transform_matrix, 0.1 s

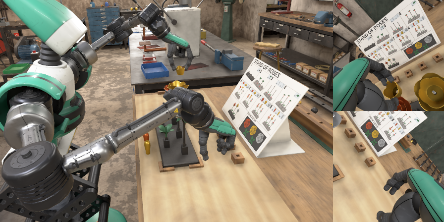R 549 -302 165, 1 0 -100, 90 44 1, 43, tips 15 18 125, 24 76 126, 6 76 125, -10 41 66, -21 39 60. L 520 79 306, 1 0 -100, -99 -11 -1, 31, tips 15 -23 124, 24 -69 125, 6 -69 125, -10 -41 60, -22 -41 54. Base. Camera 360 -895 598, 9 89 -44, 99 -12 -4
right matrix: -0.437 0.899 0.006 0.549 0.899 0.437 0.002 -0.302 0.000 0.006 -1.000 0.165; gripper: 0.043; thumb: 0.015 0.018 0.125; index: 0.024 0.076 0.126; middle: 0.006 0.076 0.125; ring: -0.010 0.041 0.066; little: -0.021 0.039 0.060
left matrix: 0.112 -0.994 0.006 0.520 -0.994 -0.112 0.004 0.079 -0.003 -0.006 -1.000 0.306; gripper: 0.031; thumb: 0.015 -0.023 0.124; index: 0.024 -0.069 0.125; middle: 0.006 -0.069 0.125; ring: -0.010 -0.041 0.060; little: -0.022 -0.041 0.054
base: 0.000 0.000 0.000

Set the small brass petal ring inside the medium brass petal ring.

right matrix: -0.437 0.899 0.006 0.549 0.899 0.437 0.003 -0.302 0.000 0.007 -1.000 0.165; thumb: 0.015 0.017 0.125; index: 0.024 0.075 0.126
left matrix: 0.103 -0.995 0.005 0.508 -0.995 -0.103 0.004 0.045 -0.003 -0.006 -1.000 0.313; gripper: 0.016; thumb: 0.016 -0.029 0.123; index: 0.023 -0.065 0.125; middle: 0.006 -0.068 0.124; little: -0.021 -0.040 0.054
